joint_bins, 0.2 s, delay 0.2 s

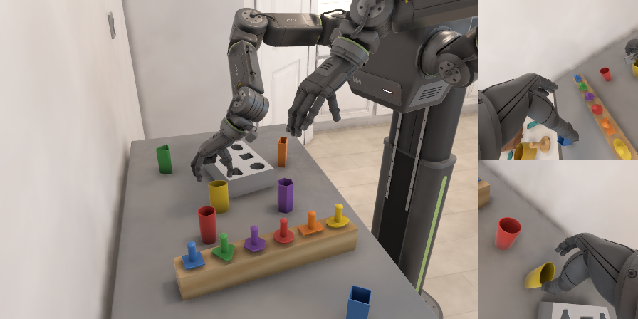R joints 99 11 -119 85 62 -69 106, 596 -31 113, 0 0 -100, 93 -36 0, 63, tips 13 2 104, 20 77 105, 5 77 105, -8 34 56, -18 33 50. L joints -23 131 33 119 93 -52 59, 498 237 331, 0 0 -100, -100 0 0, 81, tips 13 10 103, 18 -89 104, 3 -90 105, -11 -90 102, -24 -88 86. Torso joints 777. Base. Camera 900 760 610, -38 -79 -47, -89 45 -4

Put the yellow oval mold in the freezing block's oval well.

128 128 128 128 128 128 128 198 128 128 128 128 128 128 128 128 128 128 128 128 128 128 128 128 128 128 128 128 128 128 255 128 128 128 128 128 128 128 128 128 128 128 128 128 128 128 128 128 128 128
